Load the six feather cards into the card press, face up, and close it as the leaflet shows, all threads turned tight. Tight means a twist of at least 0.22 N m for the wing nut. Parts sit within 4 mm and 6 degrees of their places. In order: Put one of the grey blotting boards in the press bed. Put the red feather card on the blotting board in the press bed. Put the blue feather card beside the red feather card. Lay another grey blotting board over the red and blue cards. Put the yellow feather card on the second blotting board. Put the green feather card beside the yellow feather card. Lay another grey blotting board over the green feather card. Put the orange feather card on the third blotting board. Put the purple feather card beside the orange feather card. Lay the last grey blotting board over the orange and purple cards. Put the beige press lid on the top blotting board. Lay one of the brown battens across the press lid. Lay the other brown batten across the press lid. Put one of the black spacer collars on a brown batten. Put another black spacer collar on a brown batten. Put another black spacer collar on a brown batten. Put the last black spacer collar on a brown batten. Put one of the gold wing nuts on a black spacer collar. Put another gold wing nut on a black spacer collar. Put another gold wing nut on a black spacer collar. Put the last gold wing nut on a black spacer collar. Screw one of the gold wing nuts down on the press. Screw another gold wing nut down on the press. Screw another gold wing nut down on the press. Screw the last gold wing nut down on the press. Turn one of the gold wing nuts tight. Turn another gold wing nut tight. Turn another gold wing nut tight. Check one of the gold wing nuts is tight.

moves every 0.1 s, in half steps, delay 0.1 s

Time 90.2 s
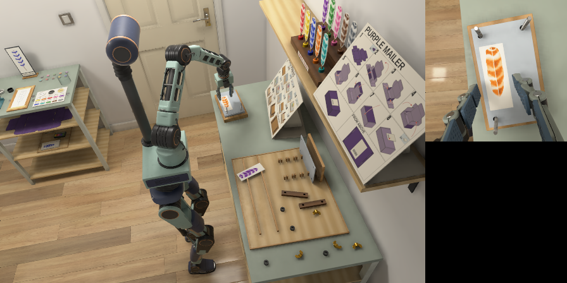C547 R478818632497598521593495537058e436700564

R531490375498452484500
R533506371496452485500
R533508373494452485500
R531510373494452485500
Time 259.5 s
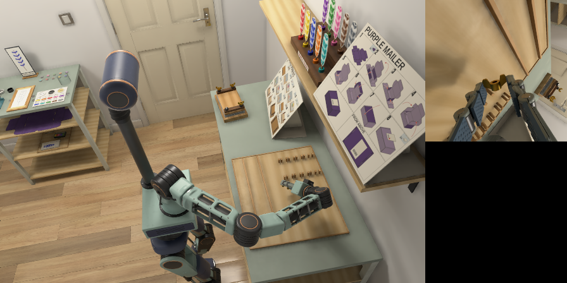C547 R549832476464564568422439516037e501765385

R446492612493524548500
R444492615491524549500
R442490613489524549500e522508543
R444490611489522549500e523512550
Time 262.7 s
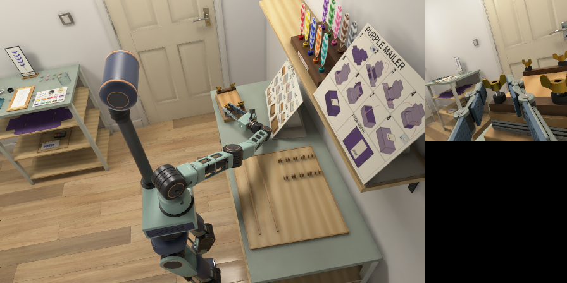C547 R482826610431490572572500570037e488795493

hold
R497502504
R495502505
R495504503
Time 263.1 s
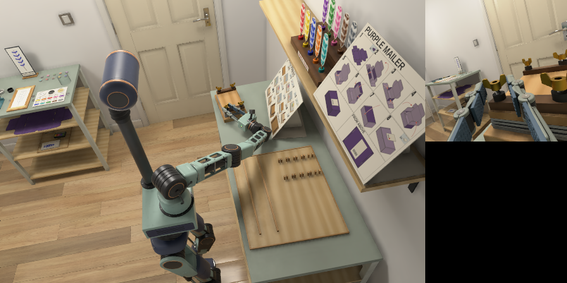C547 R482827611431490572572500570037e486796494

R498506502
R498508500
R500506500
hold
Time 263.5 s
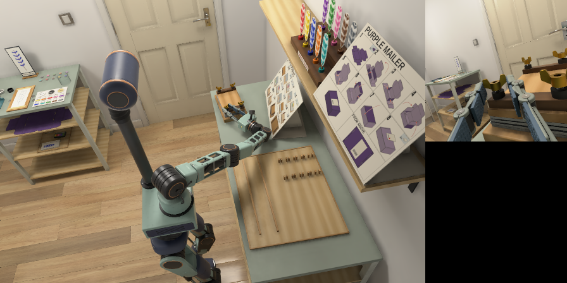C547 R482828611431490572572500569037e484797496

hold
hold
R500504498498500500515
hold
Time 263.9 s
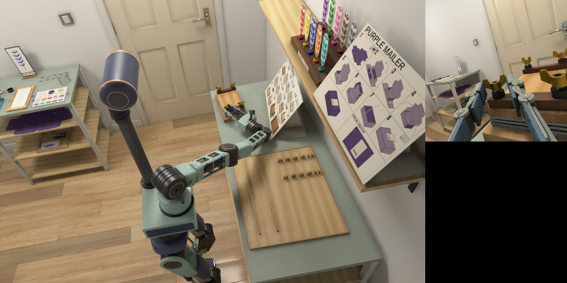C547 R482828611431490572572500569037e483797497

R502500500
hold
hold
hold
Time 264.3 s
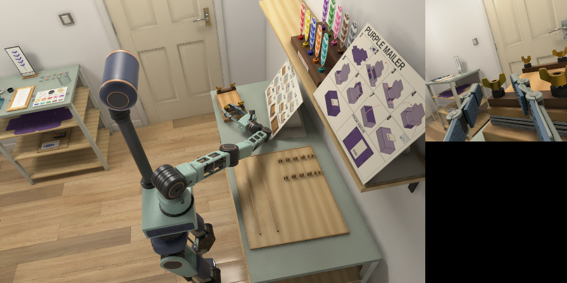C547 R482828611431491572572501570052e484797496

R505472495
R512442489
R514414486e578448434
R503396494
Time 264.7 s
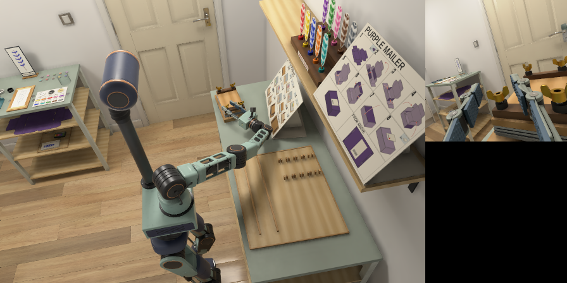C547 R483820609431491572572501569052e492792490

R500396498
R500410498
R500442498502500500500
R500476500
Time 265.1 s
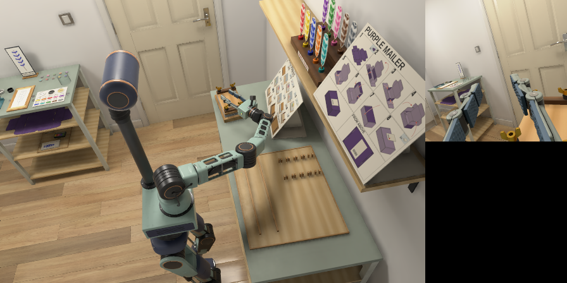C547 R483799609431491572572501569052e503779480

hold
hold
hold
B500501500
B500504500
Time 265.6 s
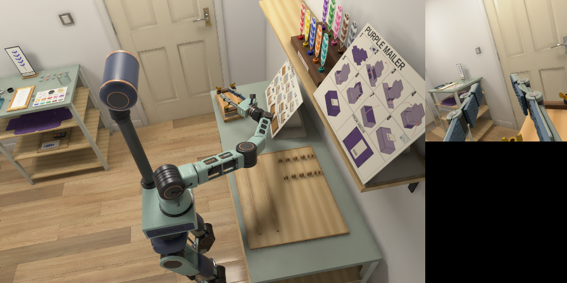C547 R483798609431490572572500569052e504778480

B500507500
B500511500
B500514500
B500517500
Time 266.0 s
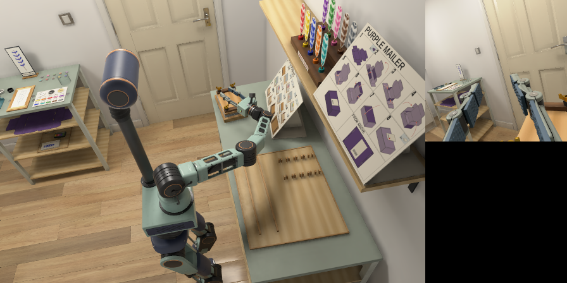C547 R483798612431490572572500569052e503778482

B500520501
B500523501
B500526500
B500528500
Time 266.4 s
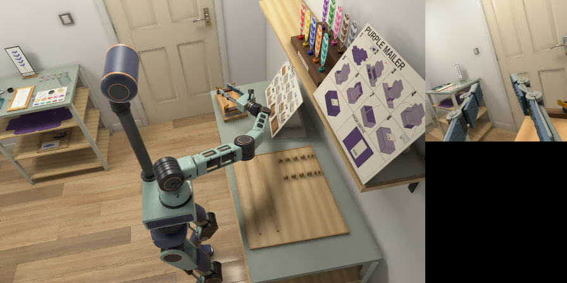C547 R481798620431490572572500569052e502778491

R500500500 B500530500
B500532500
B500534501
B500536501
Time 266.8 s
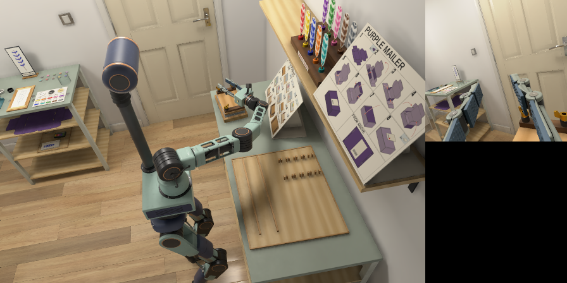C547 R479798633431490572572500569052e500778504

B500537500
B500538500
B500538501
B500539501
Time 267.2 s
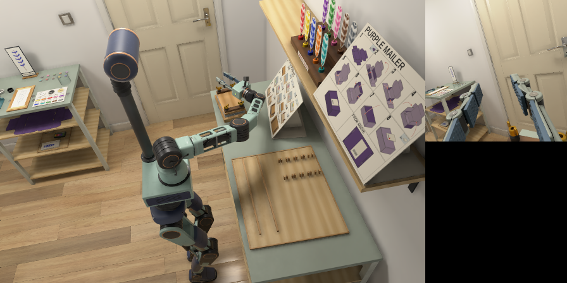C547 R476798649431490571572500570052e497778520

B500538500
B500538500
B500538501
B501538501
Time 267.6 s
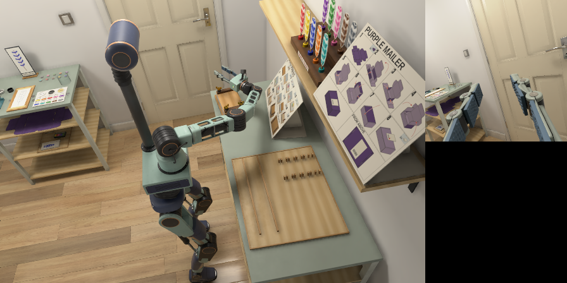C547 R473798666431490571572500570052e494778537

B501535500
B500534500
B500533500
B500531501
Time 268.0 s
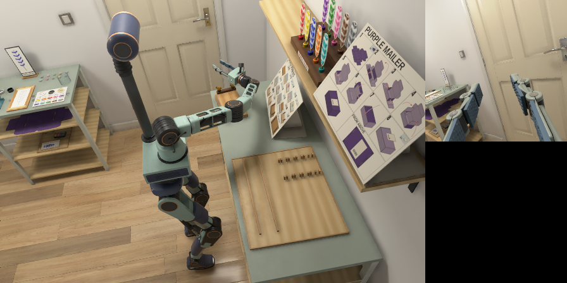C547 R470798682431490571572500570052e492778553

B500529501
B500526500
B500524500
B500521500
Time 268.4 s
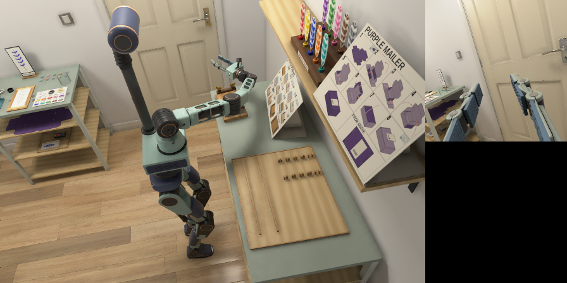C547 R468798695430490571571500570052e489778566

B500517500
B500514500
B500511500
B500508500
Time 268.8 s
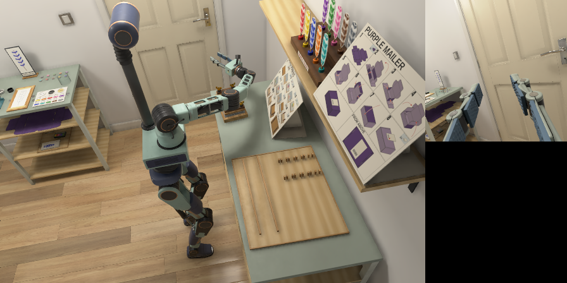C547 R466798703430490571571500570052e488778574

B500505500
hold
hold
hold
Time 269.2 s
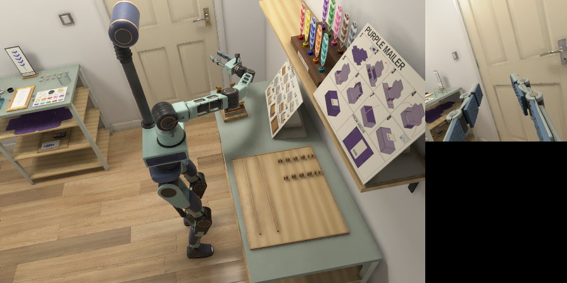C547 R466798705430490571571500570052e488778576

R506506487508500471500
R514512474515500441500
R522512463521498422500
R522518461523492410500
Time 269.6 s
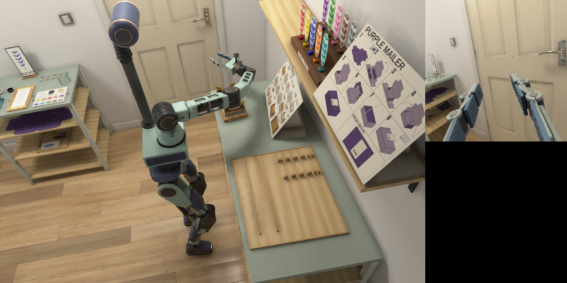C547 R468799702430501571570481569052e490773572

R522520461523482408500
R522520457521474408500e508420475
R522520457519468412500e501422482
R522518459517462413500e494422489
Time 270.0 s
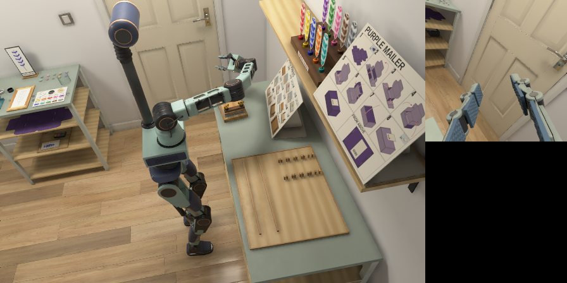C547 R472803693435536566530432567052e495756565

R522518459514454415500
R522518459511448421500
R524520457507442424500
R522520457504438428500
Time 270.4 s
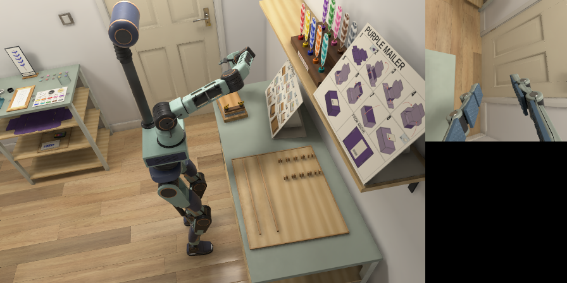C547 R478807684448568553461427556052e492740564

R522520457500432431500
R522518457495428435500
R524518457491424440500e473470530
R524518457486422445500
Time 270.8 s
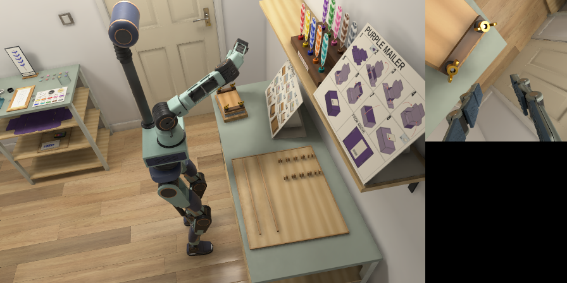C547 R483811674469590532410462520052e487728568

R524522459481422453500
R520524462476422458500
R512532475480444471500
R506538487486466484500
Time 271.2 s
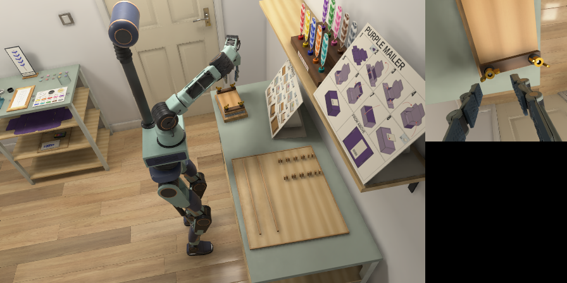C547 R488816665493599507406496465052e481724576

R503528494493484493500
hold
hold
hold
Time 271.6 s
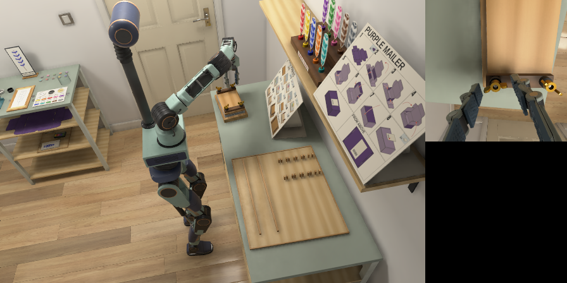C547 R489821664500600500413501450052e479726579

R500500500500500500475
hold
hold
hold
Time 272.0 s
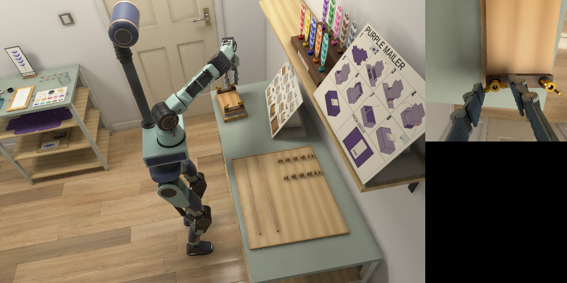C547 R489821664501600501413501450039e479726579

R496500499
hold
R496500499500508502500
R498500500500548502500e497498504
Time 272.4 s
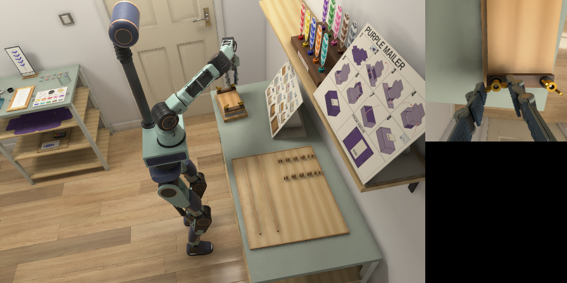C547 R489821664501600501413501451036e479726580

R498502502500590500500
R498502502500610500500
R500502502500610500500e484488512
R500502502500614500500
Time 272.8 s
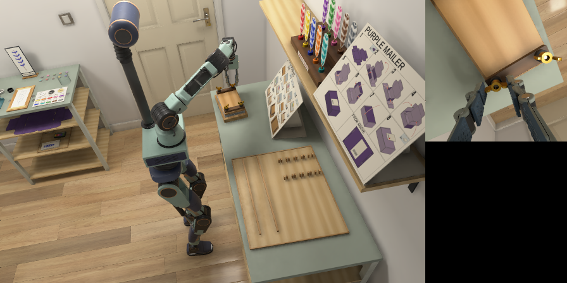C547 R489821664501600500401501515036e477723581

R500502502500612500500
R500502502500612500500
R500502502500612500500e484486510
R500502502500610500500
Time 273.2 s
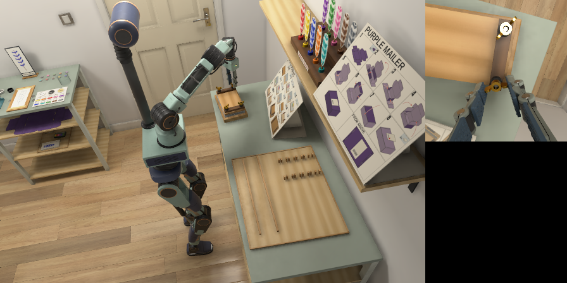C547 R489821664501600500446500584036e472720583

R502502502500612500500
R502502502500614500500
R502502502500610498500e478488511
R502502502500610498500
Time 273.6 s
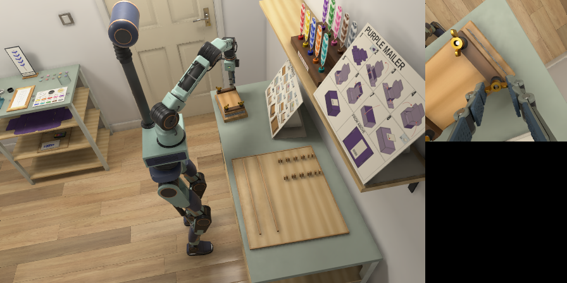C547 R489821664500600500527500596036e468717586

R502502502500612498500
R502502500500614500500
R502502500500610500500e480490511
R502502500500610498500
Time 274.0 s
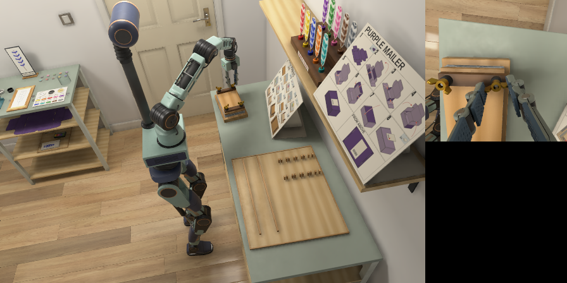C547 R489821664500600500590500543036e463714589

R500502500498606498500e467490519
R502502500498566500500
R502502500500522500510
hold
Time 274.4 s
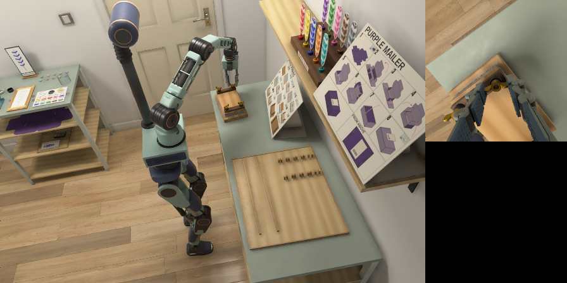C547 R489821664500600500599500484036e458712592

hold
hold
hold
hold
R500500500500450500500
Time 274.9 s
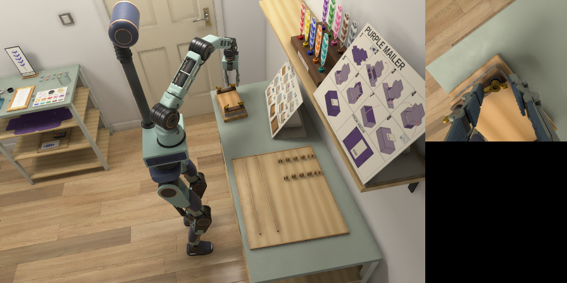C547 R489821664500600500599500484047e458712592

R500500500500402500500
R500500500500384500500
R500500500500380500500
R500500500500380500500
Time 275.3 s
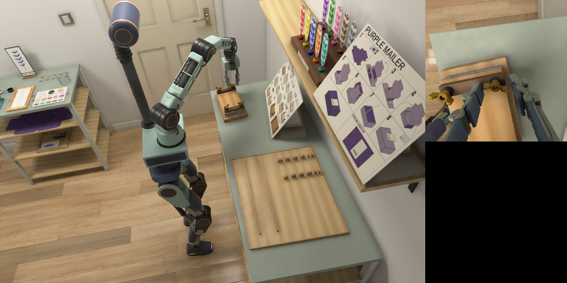C547 R490821664500600500591500541047e461713590

R500500500500382500500
R500500502500382500500
R498502502500382500500e528516486
R498502500500384500500
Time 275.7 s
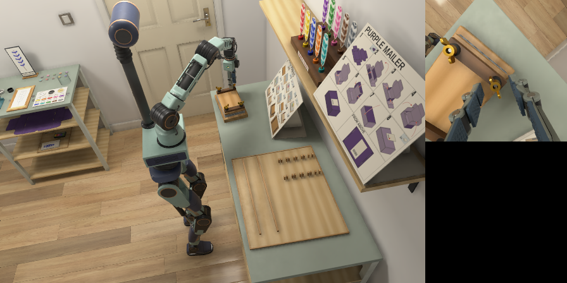C547 R489821664501600500524500597047e466715587

R500500500500384502500
R498500500500380502500
R500500500500382500500
R500500498500382500500e524520487
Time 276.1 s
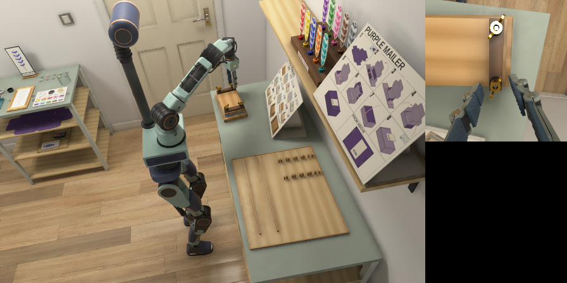C547 R489821664500600500439500579047e471719584

R498500498500384500500
R500502500500382500500
R500500500500382500500e520522491
R500500500500382500500
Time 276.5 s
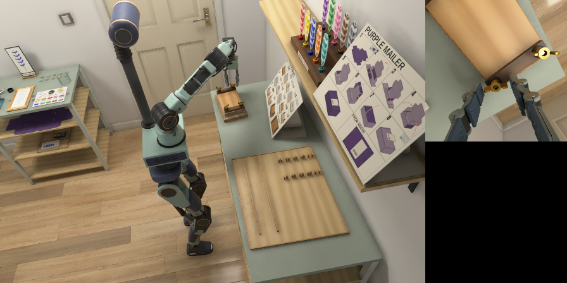C547 R489821664501600500400501502047e476722582

R500500498500382500500
R500500498500382500500e517522494
R500502498500382500500
R502500500500384500500
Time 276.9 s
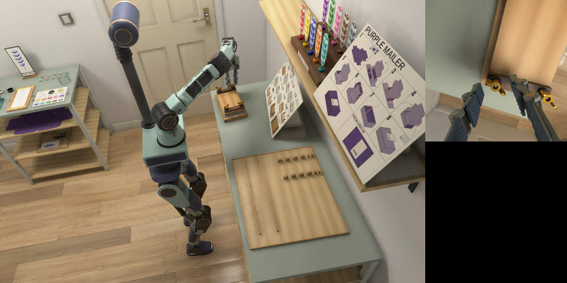C547 R489821664500600500436500423047e480727579

R500500500500382500500e515524494
R500500500500382500500
R502502498500382500500
R500500500500380500500e511522495
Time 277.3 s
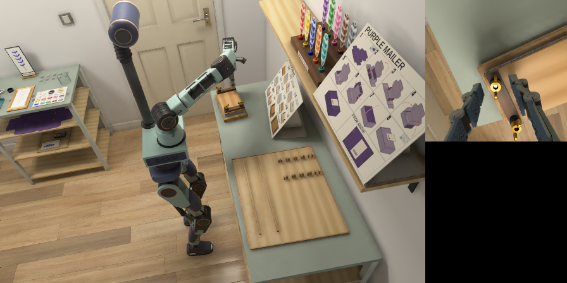C547 R489821663500600500520500402047e483732578

R500500500500380500500
R502500500500382500500
R500500502500392500500e506516499
R500500502500432500500
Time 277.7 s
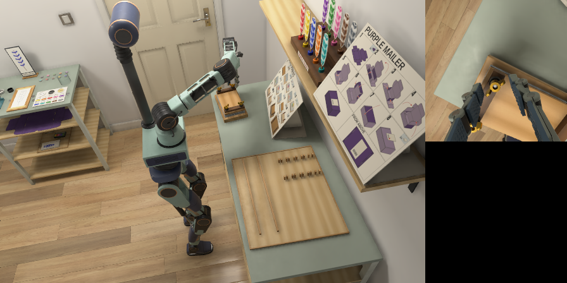C547 R490821663500600500589500455047e485736577

R500502500500476500500
hold
R500500500
R500500500500502500480
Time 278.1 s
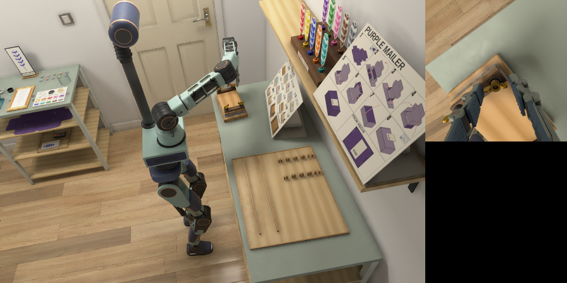C547 R490822664500600500599500484047e485737577

hold
R500500500500500500500
hold
R502498500500508500500
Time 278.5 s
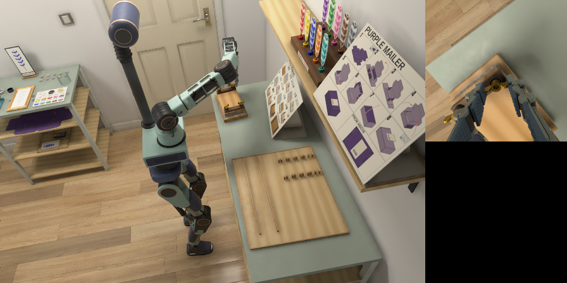C547 R489822664500600500599500483037e485737577

R502498500500546500500
R500498500500588498500e496488499
R500498500500608498500
R500498500502612500500
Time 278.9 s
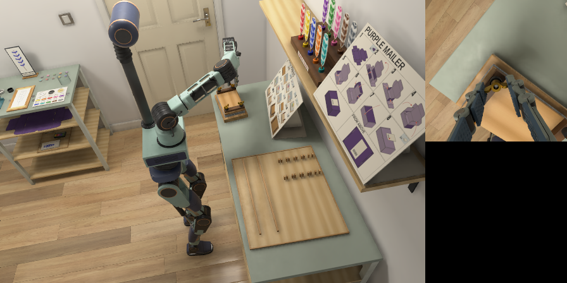C547 R489822664500600500587500451036e485736577

R500498500500612500500e492482503
R500498500500610500500
R498498500500610500500
R498498500500610500500e489482505
